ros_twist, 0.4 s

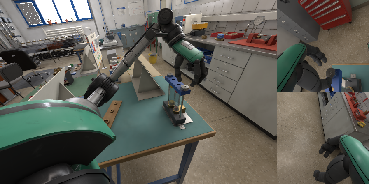R 521 -301 339, -1 0 -100, 87 50 -1, 41, tips 15 19 124, 24 75 125, 6 74 125, -10 40 66, -21 39 59. L 471 223 244, 1 -5 -100, -3 100 -5, 37, tips 15 -21 124, 24 -73 126, 6 -73 125, -10 -40 66, -21 -38 58. Base. Head 49 29. Camera 127 69 449, 49 66 -57, 75 -66 -11

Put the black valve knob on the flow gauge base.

right_twist: {linear: {x: 0.000, y: 0.000, z: 0.000}, angular: {x: 0.00, y: 0.00, z: 0.00}}
right_gripper: {position: 0.041}
right_thumb: {thumb_x: 0.000, thumb_y: 0.000, thumb_z: 0.000}
right_index: {index_x: 0.000, index_y: 0.000, index_z: 0.000}
right_middle: {middle_x: 0.000, middle_y: 0.000, middle_z: 0.000}
right_ring: {ring_x: 0.000, ring_y: 0.000, ring_z: 0.000}
right_little: {little_x: 0.000, little_y: 0.000, little_z: 0.000}
left_twist: {linear: {x: -0.009, y: -0.008, z: 0.080}, angular: {x: 0.01, y: 0.01, z: 0.59}}
left_gripper: {position: 0.037}
left_thumb: {thumb_x: 0.000, thumb_y: 0.000, thumb_z: 0.000}
left_index: {index_x: 0.000, index_y: 0.000, index_z: 0.000}
left_middle: {middle_x: 0.000, middle_y: 0.000, middle_z: 0.000}
left_ring: {ring_x: 0.000, ring_y: 0.000, ring_z: 0.000}
left_little: {little_x: -0.001, little_y: -0.003, little_z: 0.003}
cmd_vel: {linear: {x: 0.000, y: 0.000}, angular: {z: 0.000}}
head: {pan: 0.00, tilt: 0.00}
